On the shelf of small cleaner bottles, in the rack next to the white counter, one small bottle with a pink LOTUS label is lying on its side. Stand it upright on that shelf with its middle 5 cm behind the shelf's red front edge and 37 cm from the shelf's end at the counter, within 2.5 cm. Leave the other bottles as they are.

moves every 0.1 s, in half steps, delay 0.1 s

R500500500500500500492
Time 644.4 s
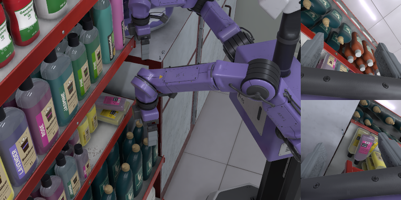C543 R491762597500600500528500404094e550737648 L497772497500600500528500404094e572690469

R514498493502498500500
R535498480504494502500
R558498463510486504500
R572502445516478507500
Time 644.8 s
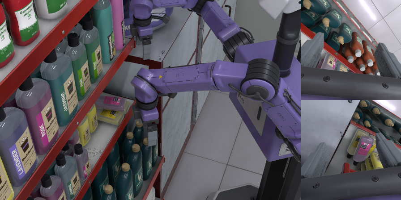C543 R493762595500600501529501404086e551737648 L497772497500600500528500404094e572690469

R569508435522470509500
R559514431526466509500
R547520434528464509500
R537522436528464509500
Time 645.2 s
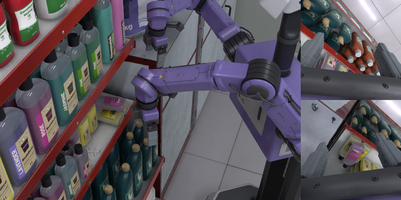C543 R505764584492598515546517413086e548732646 L497772497500600500528500404094e572691469

R531522437527464511500
R529522437527466511500
R525520441522468509500
R522518447520472507500
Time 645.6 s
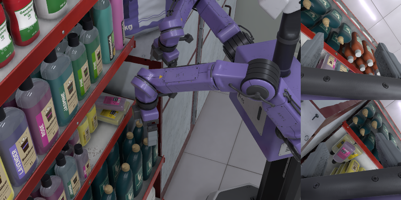C543 R509767575483595527559532426086e544725641 L497772497500600500528500404094e572691469

R514512463514480505500
hold
hold
R500500498
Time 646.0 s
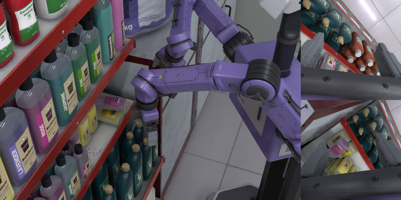C543 R512769569477592533565540435086e539719634 L497772497500600500528500404094e572690469

hold
R500500498
R500500500500498500500
R490506500502492500500
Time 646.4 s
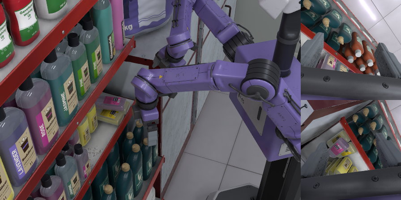C543 R512769569477592532565539435086e538719633 L497772497500600500528500404094e572690469

R468518499510476504500
R438536499520454505500e487490481
R404556496534428508500e483480471
R380572497548404508500e480474465
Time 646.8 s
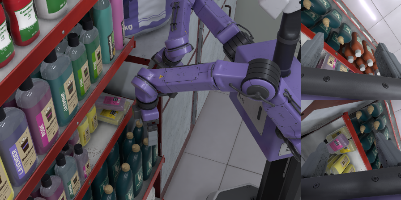C543 R506772569470589534574544449086e537718632 L497772497500600500528500404094e572690469

R366584502564382507500e478472457
R364590506578368502500e478470453
R374594512588360496500e480472453
R393592515594362492500e482472453
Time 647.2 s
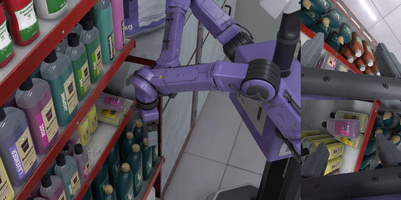C543 R484786569445575536583552520086e534714626 L497772497500600500528500404094e572691469

R419588518594370488500e486476457
R443578519585388486500e488478462
R465562520571410487500e493484470
R481542515550438490500e497488480
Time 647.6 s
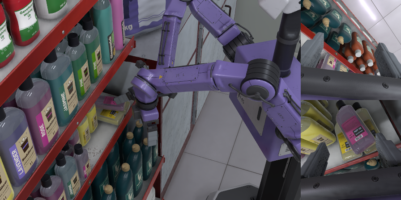C543 R471800572427563525545517588086e531710618 L497772497500600500528500404094e572691469

R490522510528466493500
hold
hold
hold
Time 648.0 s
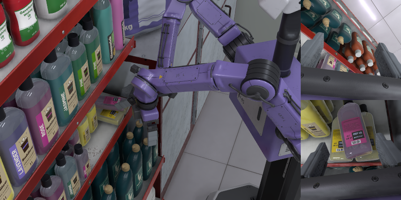C543 R469804573424562520526500597086e530708615 L497772497500600500528500404094e572691469

R484508507496500492500
R465518516495500482500
R441534525493500474500
R429544529493500472500
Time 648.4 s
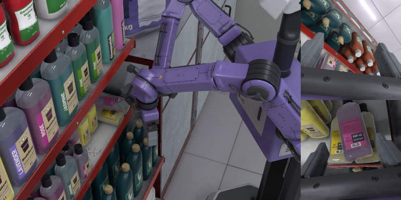C543 R466806575428567519526500597086e531709617 L497772497500600500528500404094e572691469

R437548523493500480500
R453542514
R476526505
R490512500
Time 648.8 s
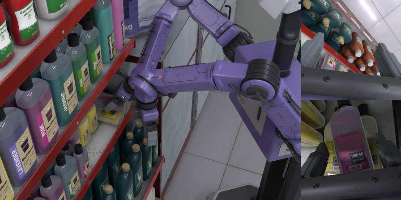C543 R455814579436575517526500597086e527716619 L497772497500600500528500404094e572691469

hold
R500500500500498500460
R500500500500500500460
R500500500500500500460
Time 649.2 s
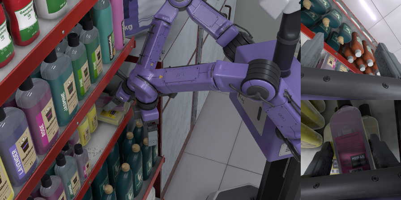C543 R455814578436575517526500597061e527716619 L497772497500600500528500404094e572691469

R500500500500500500490
R500500500500500500490
R500500500500500500490
hold
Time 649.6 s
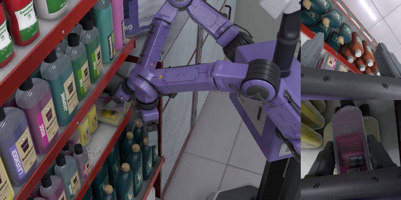C543 R455814578436575517526500597059e527716619 L497772497500600500528500404094e572691469

hold
hold
hold
R516486491 L494498504502504504462
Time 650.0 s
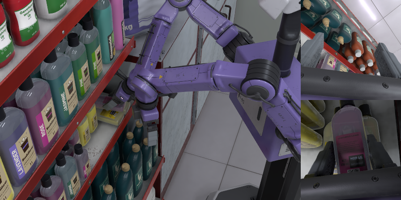C543 R455814578436575517526500597059e527716619 L497772497500600500528500404094e572691469

R533472480500498504500 L486496511504510510500
R560456461503496516500 L479494517507518518500
R581450442505494530500 L475492521509522522500
R589454424508492542500 L471492523511526526500
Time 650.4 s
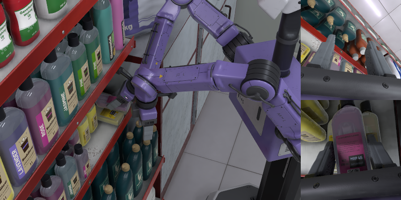C543 R461810575432572517525501597058e529714619 L495771499494600503522504402056e573690469

R582460412508492546500e469464391 L467492526511526526500
R566466401508490548500 L465492528511526526500
R551470394508490548500 L465492528511526526500
R543472386508490550500 L467492528511526526500
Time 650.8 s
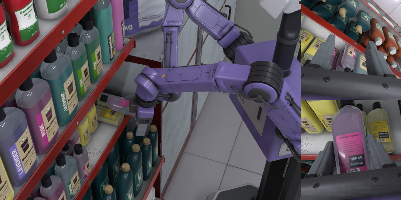C543 R475803559414548516519502598058e524707598 L489770504480597512504513401056e573690466

R539472382508490550500 L469490527511528528500
R535472378508490550500 L469490527511528528500
R530472376506490548500e525528307 L469490529511528528500
R530472374508490548500 L469490529513526525500
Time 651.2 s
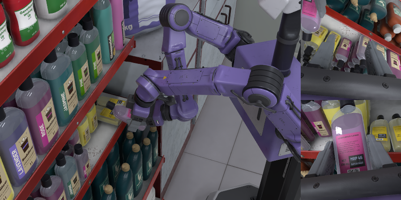C543 R480799542404525513514502599058e521709574 L484769508469593520488518402056e573690463

R530472376508490548500e553540337 L469490529511524526500
R529474389508492544500e544548376 L473490525511522522500
R524478407506492536500e532546414 L479490521507518520500
R515486441503496524500e518532451 L487494513505512512500
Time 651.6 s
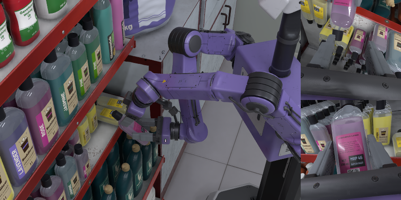C543 R484794522400499509509500600058e528715546 L479767513461587531472521406056e571691459

R509494472501496512500e511516475
Re504506492
hold
hold
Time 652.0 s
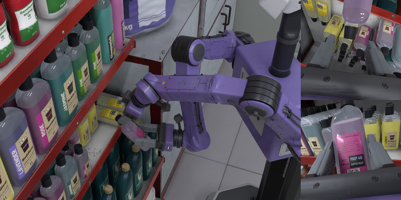C543 R486793516401491506506500600058e531719540 L478766514459585534468521408056e570692457

hold
L492518508
L483538515
L471558525
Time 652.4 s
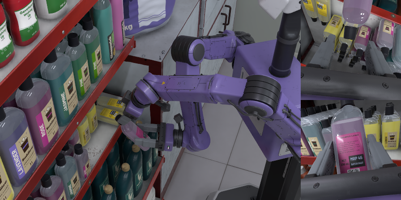C543 R486793516401491506506500600058e531719540 L477768514459585534468521408056e570693457

L465566528500500500490
L471560525
R500498500 L479546517
L490524508
